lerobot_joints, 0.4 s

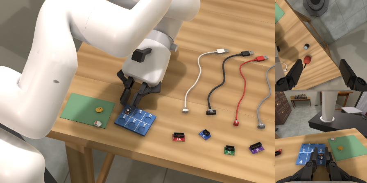R joints 20 45 -1 85 -5 115 175, 414 -230 42, -83 -37 -42, -41 91 0, 18. L joints 30 -2 1 111 0 71 -149, 462 90 215, 0 0 -100, 0 100 0, 89. Camera -52 -792 925, 42 49 -76, 78 -63 3
{"right_j1.pos": 20.1, "right_j2.pos": 45.4, "right_j3.pos": -1.1, "right_j4.pos": 84.7, "right_j5.pos": -4.7, "right_j6.pos": 114.8, "right_j7.pos": 175.4, "right_grip.pos": 20, "left_j1.pos": 30.0, "left_j2.pos": -1.8, "left_j3.pos": 0.9, "left_j4.pos": 111.0, "left_j5.pos": 0.0, "left_j6.pos": 70.8, "left_j7.pos": -149.1, "left_grip.pos": 100}

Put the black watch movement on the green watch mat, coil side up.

{"right_j1.pos": 21.9, "right_j2.pos": 45.7, "right_j3.pos": -3.5, "right_j4.pos": 85.1, "right_j5.pos": -3.7, "right_j6.pos": 114.0, "right_j7.pos": 174.3, "right_grip.pos": 20, "left_j1.pos": 30.0, "left_j2.pos": -1.8, "left_j3.pos": 0.9, "left_j4.pos": 111.1, "left_j5.pos": 0.0, "left_j6.pos": 70.7, "left_j7.pos": -149.1, "left_grip.pos": 100}
